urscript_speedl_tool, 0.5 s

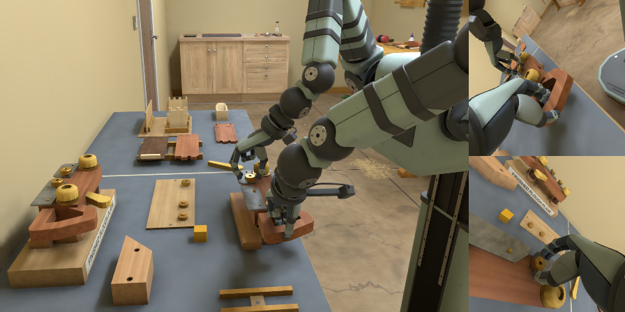R 35 392 865, -1 100 1, -98 -1 21, 32, tips 10 16 104, 20 60 105, 5 61 105, -8 35 49. L 100 421 671, 0 100 0, 15 0 -99, 18, tips 12 -24 104, 20 -57 106, 5 -53 105, -8 -36 47. Base. Camera 1357, 0 37 93, 100 0 0

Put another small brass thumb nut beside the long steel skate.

speedl(in_tool([-0.023, 0.046, -0.056, 0.00, 0.01, -0.37]), a=5) # right
rq_move(138) # right
set_thumb([0.001, 0.004, 0.000]) # right
set_index([0.000, 0.000, 0.000]) # right
set_middle([0.000, 0.000, 0.000]) # right
set_ring([0.000, -0.002, 0.007]) # right
speedl(in_tool([0.000, 0.001, 0.000, 0.00, 0.00, 0.00]), a=5) # left
rq_move(245) # left
set_thumb([0.000, 0.000, 0.000]) # left
set_index([0.000, 0.000, 0.000]) # left
set_middle([0.000, 0.000, 0.000]) # left
set_ring([0.000, 0.000, 0.000]) # left
set_base([0.000, 0.000, 0.000])
